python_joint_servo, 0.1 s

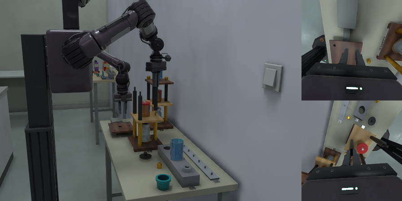R joints 123 -1 -113 84 -70 35 54, 472 56 335, 0 0 -100, -86 -51 0, 7. L joints 97 80 -124 119 -65 -12 37, 342 347 112, 1 0 -100, 100 1 1, 22. Torso joints 760. Base. Camera 56 -1367 602, 26 94 -23, 97 -26 1
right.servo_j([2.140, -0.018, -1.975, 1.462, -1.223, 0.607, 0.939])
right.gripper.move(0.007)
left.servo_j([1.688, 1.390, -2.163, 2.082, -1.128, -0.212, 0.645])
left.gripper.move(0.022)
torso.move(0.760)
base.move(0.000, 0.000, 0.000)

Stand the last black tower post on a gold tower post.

right.servo_j([2.134, -0.018, -1.976, 1.464, -1.221, 0.601, 0.942])
right.gripper.move(0.000)
